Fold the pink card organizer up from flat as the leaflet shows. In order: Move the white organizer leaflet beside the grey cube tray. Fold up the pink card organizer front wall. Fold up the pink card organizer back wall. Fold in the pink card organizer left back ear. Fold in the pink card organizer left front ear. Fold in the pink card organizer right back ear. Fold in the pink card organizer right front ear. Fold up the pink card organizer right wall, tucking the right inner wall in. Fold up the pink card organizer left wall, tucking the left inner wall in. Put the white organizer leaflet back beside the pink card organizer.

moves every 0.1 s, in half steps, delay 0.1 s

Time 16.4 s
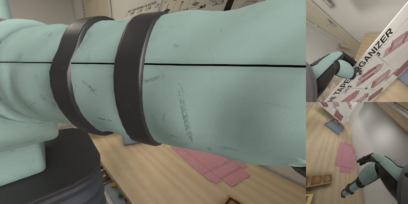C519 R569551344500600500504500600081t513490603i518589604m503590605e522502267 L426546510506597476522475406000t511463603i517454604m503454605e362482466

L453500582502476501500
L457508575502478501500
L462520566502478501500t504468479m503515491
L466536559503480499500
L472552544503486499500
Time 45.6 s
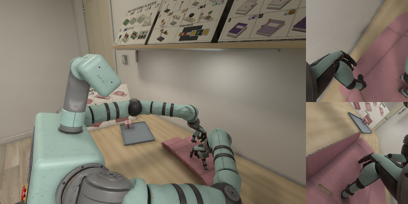C519 R552633416500600500452500588062t512489603i513590603m505536563e542594329 L559625446483598492411481459018t513482591i514440591m505464563e472572451

Ri499484504
Ri500484503 L503500506501504498500
Rt501510503 L515502519505512491500
L522510530506518485500
L522534526503514490500
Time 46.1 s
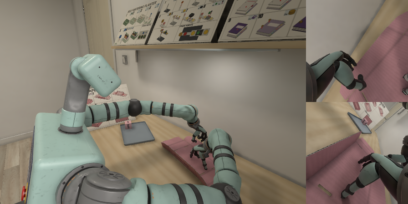C519 R552633417500600501452499588062t512488603i513589604m505536563e542594329 L561625448486599494408485463018t513482591i514440591m505464563e472573452

Rt500511503 L515550515
L496538498501500498500
L477512488
Rt500512503 L471482486
L471466486i500499500
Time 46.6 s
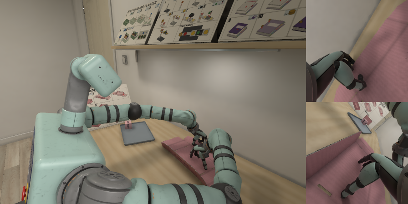C519 R552633417500600501452499588062t513488603i513589603m505536563e542594329 L562633450491600497406490468018t513482591i514439591m505464563e471578453

L464466483i500501500e476470535
L455474478i500503499
L451490473i501505499
Rt501513503 L453506474
L459516480i501506499
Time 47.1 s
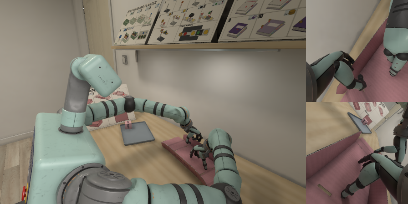C519 R552633417500600500452500588062t513488603i513589603m505536563e542594329 L552625445491600497406491468020t513482591i513435592m505464563e463571463

Ri499485503 L469522485
L482522490
L491518495i501505499
L495516497
Li501508499
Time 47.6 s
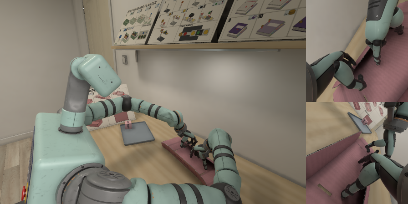C519 R552633417500600500452500587062t513489603i513589603m505536563e542594329 L544629440492600497406491468020t513482591i513436591m505464563e459572467

hold
Rt501512503 Li501509500
Rt501511502 Li501509500
Rt500510502 Li501510501
Li501510500
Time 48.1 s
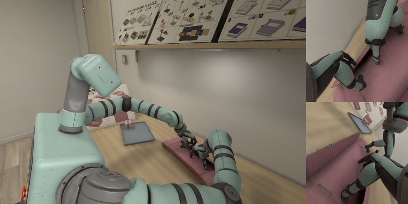C519 R552633417500600500452500587062t513488603i513589603m505536563e542594329 L544629440492600497406491468020t513482591i514436590m505464563e459572467

Rt500508502 Li501511500
hold
Rt500507501
Li501511500
hold
